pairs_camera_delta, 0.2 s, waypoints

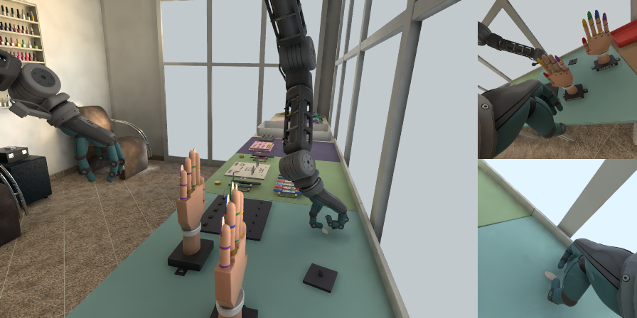R 251 203 800, -3 96 28, 100 3 -1, 13, tips 18 28 107, 18 67 108, 6 44 74, -10 41 66. L -312 38 634, -1 96 29, -98 5 -20, 24, tips 15 -27 124, 24 -67 125, 6 -67 125, -10 -40 66. Camera 425, 2 -96 -28

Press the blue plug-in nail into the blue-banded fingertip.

R: position x=+0 y=+2 z=+2 thumb thumb_x=+0 thumb_y=+0 thumb_z=+0 index index_x=+0 index_y=+0 index_z=+0 middle middle_x=+0 middle_y=+0 middle_z=-1 ring ring_x=+0 ring_y=+0 ring_z=-1 | L: position x=+0 y=+0 z=+0 grip=+1 thumb thumb_x=+0 thumb_y=+0 thumb_z=+0 index index_x=+1 index_y=+0 index_z=+0 middle middle_x=+0 middle_y=-1 middle_z=+0 ring ring_x=+0 ring_y=+0 ring_z=+0
